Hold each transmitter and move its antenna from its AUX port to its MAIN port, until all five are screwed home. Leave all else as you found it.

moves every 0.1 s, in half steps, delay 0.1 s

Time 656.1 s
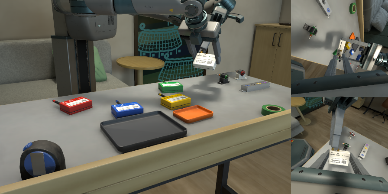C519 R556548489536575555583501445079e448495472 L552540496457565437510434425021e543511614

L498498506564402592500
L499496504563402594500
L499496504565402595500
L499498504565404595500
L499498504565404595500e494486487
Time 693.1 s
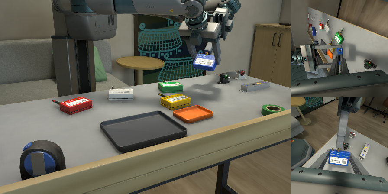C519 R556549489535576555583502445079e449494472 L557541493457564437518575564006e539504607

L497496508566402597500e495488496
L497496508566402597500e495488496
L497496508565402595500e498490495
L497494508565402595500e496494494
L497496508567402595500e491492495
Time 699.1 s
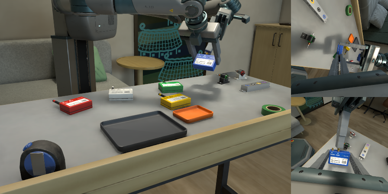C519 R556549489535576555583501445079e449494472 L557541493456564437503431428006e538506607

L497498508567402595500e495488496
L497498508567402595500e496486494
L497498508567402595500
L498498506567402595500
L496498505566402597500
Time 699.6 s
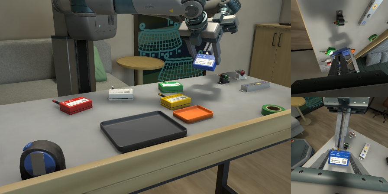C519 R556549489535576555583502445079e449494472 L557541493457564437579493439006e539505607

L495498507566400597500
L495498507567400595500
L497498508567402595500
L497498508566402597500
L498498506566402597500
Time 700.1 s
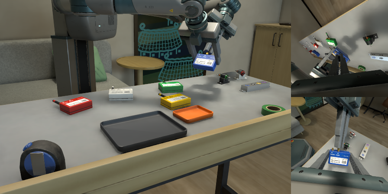C519 R556549489535576555583502445079e449494472 L557541493457564437577562511006e539505608

L498498506566402597500e492488493
L497498508567402595500
L497496508567402595500
L499496508567402595500
L499496508566402597500
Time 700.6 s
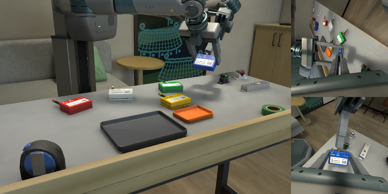C519 R556549489535576555583502444079e449495472 L557541493456565437500570572006e539504607

L497496508566400597500
L497496508567400595500
L499498508567402595500
L499498508565402595500e495490492
L497498508565402596500e498490495
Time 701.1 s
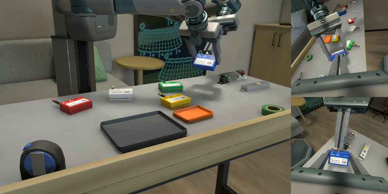C519 R556548489535576555583502445079e449494472 L557541493456565437422508562006e539504607

L497498508567400595500
L497498508564406592500
L499496508548430567500
L497498508
L497498508511482517500
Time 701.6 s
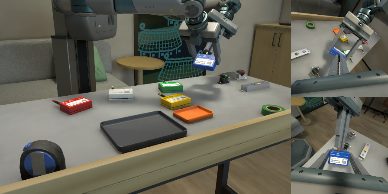C519 R556548489535576555583502445079e449494472 L557541493457565437417444500006e540502608

hold
hold
hold
hold
L497496508500500500515
hold
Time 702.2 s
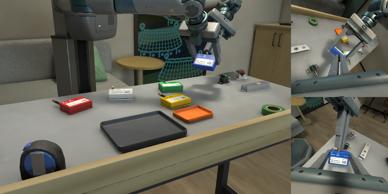C519 R556549489535576555584501445079e449494472 L557541493457564437420440494006e540503609

hold
L496496505
L496496505496506494500
L496498505481530472500
L494500504461558443500
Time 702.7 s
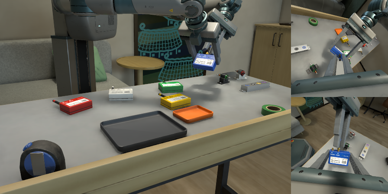C519 R556548489535576555583501445079e449494472 L557541494457564437419441496021e540503609

L495500502446580420500
L494500504439592411500
L496496505436596408500
L496496505435596405500
L496496505435596405500
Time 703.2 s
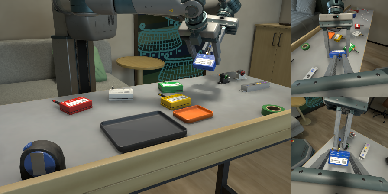C519 R556548489535576555583501445079e449494472 L557541493456565437417498556021e539503608

L496498505435596405500
L496498505435596405500e494492487
L496498505435596405500
L496496505435596405500
L497496508435596405500
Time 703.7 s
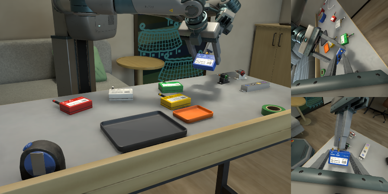C519 R556548489535576555583501445079e449494472 L557541493457564437486564575021e539504608

L495498507437598406500
L496498505437598406500
L496498505437596406500
L496498505435596405500
L497498508435596405500
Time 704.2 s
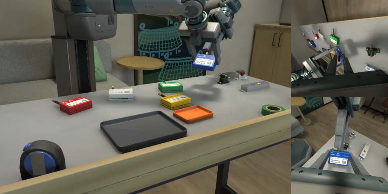C519 R556548489535576555583501445079e449494472 L557541493456565437568569524021e538504607

L498496506435596405500
L498496506435596405500
L496496505435596405500e495490490
L496498505435596405500
L498496506435596405500
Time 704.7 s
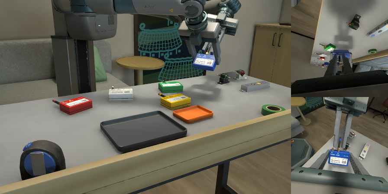C519 R556548489535576555583501445079e449494472 L557542493456565437586509449021e538505607

L496498505435596405500
L496498505435596405500
L496498505435598405500
L496496505435596405500
L496496505435596405500
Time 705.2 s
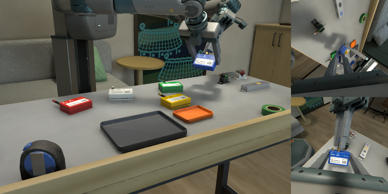C519 R556548489535576555583501445079e449494472 L557542493456565437522440423021e538505607

L498496506438592409500
L498498506449576426500
L496496505462556447478
L496498505478532468500
hold
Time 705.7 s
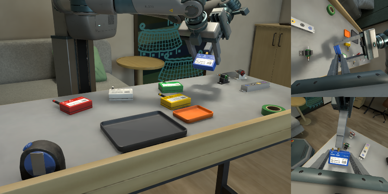C519 R556549489535576555583501445079e449494472 L557541493456564437451424457007e538506607

hold
L498498506503496503500
L498498506519470528500
L498498506539442557500e496488492
L498498506554420578500
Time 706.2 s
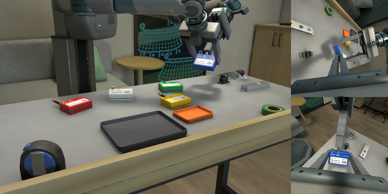C519 R556549489535576555583501445079e449494472 L557541493457564437455424453006e538506607

L498498506563408589500
L498498506566404593500
L497498508567402595500
L497498508567402595500
L497498508567400595500
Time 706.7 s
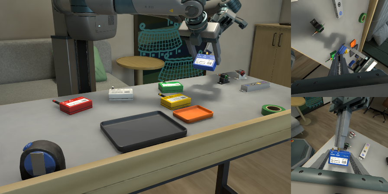C519 R556549489535576555583501445079e449494472 L557541493456564437538450422006e538505607

L497500508567402595500e496488494
L497500508567402595500
L497498508567402595500
L495498507567402595500
L495498507567402595500
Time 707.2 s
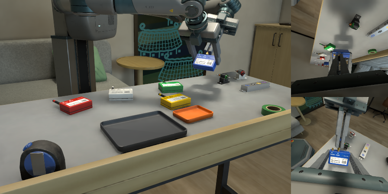C519 R556549489535576555583502445079e449494472 L557541493456564437590525463006e539505607

L495500507566402597500
L495500507566402597500
L495498507566402597500
L497498508566402597500
L497498508566402597500e494484487
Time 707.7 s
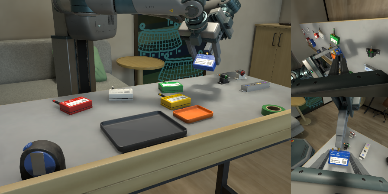C519 R556549489535576555583502445079e449494472 L557541493457564437552575540006e539505608

L497498508566402597500e496482488
L497496508567402595500
L497496508567402595500
L497496508566402597500
L497496508566402597500
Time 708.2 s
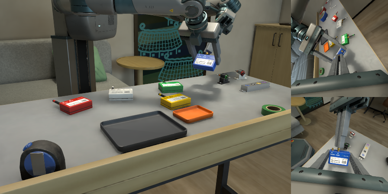C519 R556549489535576555583502445079e449494472 L557541493457565437463551578006e540504608

L497498508566402597500
L497496508566402597500
L497496508567400595500
L495496507567400595500
L495498507562406591500
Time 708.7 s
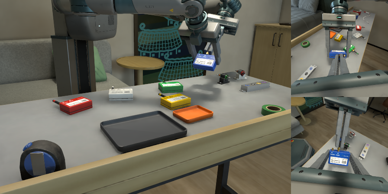C519 R556548489535576555583501445079e449494472 L557541494456565437411476538006e539503608

L496498505546430566500
L498498506526460539500
hold
hold
L496498505502498501500
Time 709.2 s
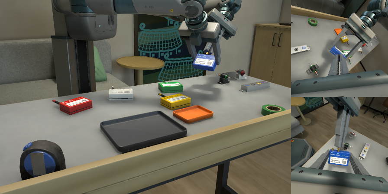C519 R556549489535576555583501445079e449494472 L557541494456564437420441495006e540504608

hold
hold
L499494508
L500490511
L498488516e509490505
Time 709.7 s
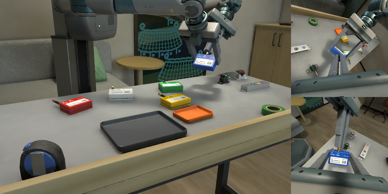C519 R556548489535576555583501445079e449494472 L557541494457565437420441495006e540503608

L495488519
L485490522
L476492523
L473496522
L475498516
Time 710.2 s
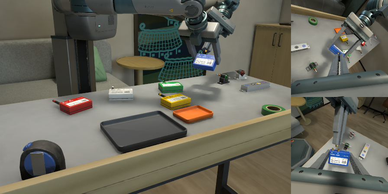C519 R556548489535576555583501445079e449494472 L555540497457565437419441494006e544504614

L479502509
hold
L492502504
L495500502
hold
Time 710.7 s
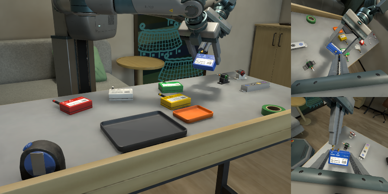C519 R556548489535576555583501445079e449494472 L553540498457565437420441494006e546506618

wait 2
L497496501
L498494499
hold
L496496500
L496500500
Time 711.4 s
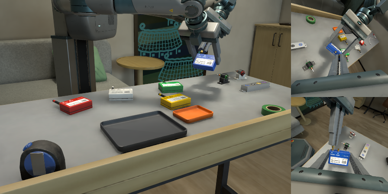C519 R556548489535576555583501445079e449494472 L552540497457565437420441495006e546506617

L496502500
L496504499
L494504498
hold
hold
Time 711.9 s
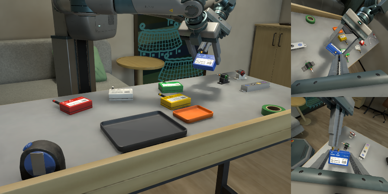C519 R556548489535576555583501445079e449494472 L552541496457565437420441495006e545507616

hold
L497498503479530471500
L496498505458562440500
L496498505442586415500
L496498505437596406500
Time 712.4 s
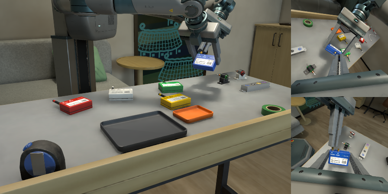C519 R556549489535576555583501445079e449494472 L552541496457565437413451509006e545507616

L496500505435598405500
L494500504433598405500e497506497
L496500505433598405500
L496500505434600403500
L496500505434600403500
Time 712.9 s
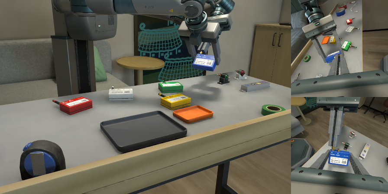C519 R555549489535576555584501445079e449494472 L552541497457564436433525570006e545509617

L496500505435598404500
L498500506435598405500
L498500506435598405500
L498500506435598405500
L499500504435598405500
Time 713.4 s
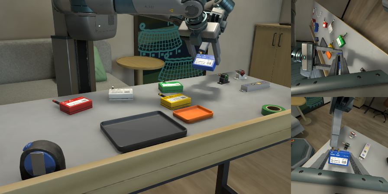C519 R556549489535576555584501445079e449494472 L552541497457564436518575563006e544511616

L499500504435598405500e490494486
L499500504435598405500
L500500504435596404500
L500498504435596404500
L500498504435596404500
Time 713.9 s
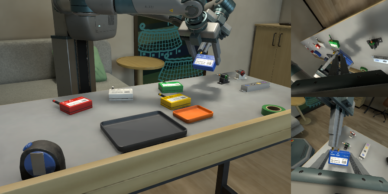C519 R556549489535576555583501445079e449494472 L552541496456564437585553494006e544512615

L500498504435598405500
L502498505435598405500
L502496505435598405500
L500496506434598403500e496492492
L500496506434598403500
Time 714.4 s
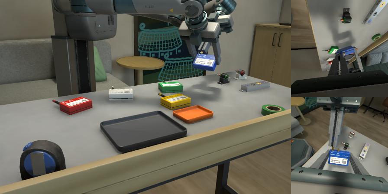C519 R556548489535576555583501444079e449494472 L552541496455564437569480430006e542512613

L500496506432598402500
L499496504432600402500
L499496504432600402500
L499496504436594408500
L498496506453570431500
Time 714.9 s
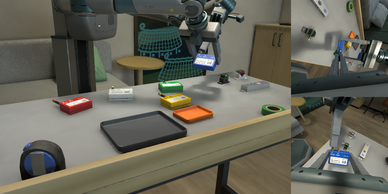C519 R556548489535576555583501444079e449494472 L552541497456565438484426434006e542512614

L498496506
hold
hold
hold
hold
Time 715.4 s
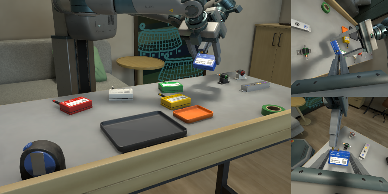C519 R556548489535576555583502445079e449494472 L552541497457565438446426460006e542513614

L499496504500500500515
hold
hold
hold
L497496503502496505500
L496498505517472528500e499496497
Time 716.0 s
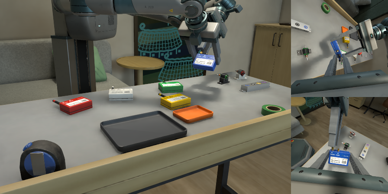C519 R556548489535576555583501445079e449494472 L552541497457565438446426461021e542512613

L496500505537442556500
L498502506552420579500
L499500504561408589500
L499500504564406592500e496492494
L497498503563404594500
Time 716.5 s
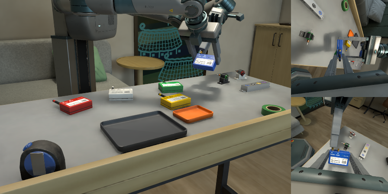C519 R556548489535576555583501445079e449494472 L552541497456564437493428431021e543513614

L499498504563404594500
L499496504563404594500
L499496504565404595500
L499496504565404595500e498488495
L499498504565404595500
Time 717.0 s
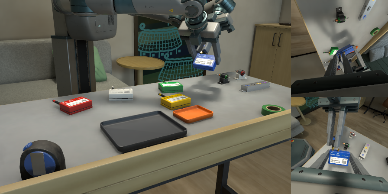C519 R556548489535576555583501445079e449494472 L552541497456564437572483433021e543513615

L498498506565404595500
L498498506565404595500
L499498504565404595500
L499498504565404595500e498486493
L497498503565404595500
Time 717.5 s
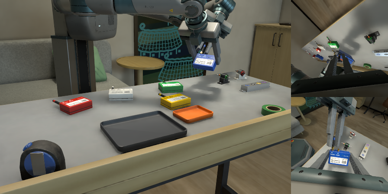C519 R556548489535576555583501445079e449494472 L552541497456564437584555498021e544512615

L499496504565404595500
L499496504563404594500
L499496504563404594500
L496496505563404594500
L496496505565404595500
